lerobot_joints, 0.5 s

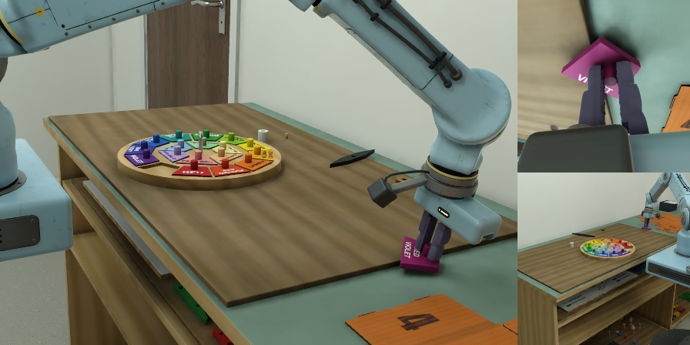R joints 43 64 11 66 -18 68 -59, 579 -361 793, 1 22 -98, 4 -98 -21, 11. Torso joints 495. Base. Camera 3 -894 1126, 48 82 -31, 87 -50 4
{"j1.pos": 43.3, "j2.pos": 63.6, "j3.pos": 11.1, "j4.pos": 65.8, "j5.pos": -18.5, "j6.pos": 68.3, "j7.pos": -58.9, "grip.pos": 16, "t1.pos": 494.6, "forward.pos": 0.0, "left.pos": 0.0, "turn_left.pos": 0.0}

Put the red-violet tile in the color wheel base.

{"j1.pos": 43.0, "j2.pos": 53.1, "j3.pos": 12.9, "j4.pos": 78.5, "j5.pos": -18.4, "j6.pos": 64.8, "j7.pos": -60.6, "grip.pos": 0, "t1.pos": 494.6, "forward.pos": 0.0, "left.pos": 0.2, "turn_left.pos": 0.0}
